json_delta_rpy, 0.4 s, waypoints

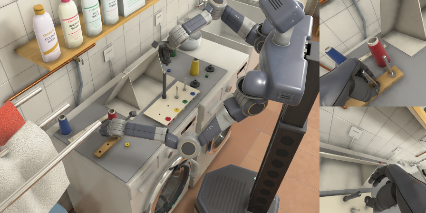R 534 -56 278, -1 0 -100, 70 -71 -1, 32, tips 15 24 125, 24 70 126, 6 71 126, -10 40 66, -21 39 60. L 654 299 45, -3 -21 -98, -92 39 -5, 4, tips 15 -33 124, 16 -61 125, 6 -43 74, -10 -40 66, -21 -39 59. Base. Camera 68 1162 1229, 27 -66 -70, -93 -38 0

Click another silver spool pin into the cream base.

{"right": {"position": {"x": 0.1, "y": 0.2, "z": 0.0}, "thumb": {"thumb_x": 0.1, "thumb_y": -0.7, "thumb_z": -0.2}, "index": {"index_x": 0.0, "index_y": 0.2, "index_z": 0.0}, "middle": {"middle_x": 0.0, "middle_y": -0.1, "middle_z": 0.0}, "ring": {"ring_x": 0.0, "ring_y": 0.1, "ring_z": 0.1}, "little": {"little_x": 0.3, "little_y": 0.0, "little_z": 0.0}}, "left": {"position": {"x": 0.8, "y": 1.3, "z": -1.2}, "grip": 0.00, "thumb": {"thumb_x": 0.0, "thumb_y": -5.1, "thumb_z": 0.0}, "index": {"index_x": -0.2, "index_y": 6.2, "index_z": 0.1}, "middle": {"middle_x": -0.1, "middle_y": -0.1, "middle_z": 0.2}, "ring": {"ring_x": 0.0, "ring_y": 0.0, "ring_z": -0.1}, "little": {"little_x": 0.2, "little_y": 0.1, "little_z": 0.1}}, "base": {"forward": -0.1, "left": 0.0, "turn_left": 0.0}}
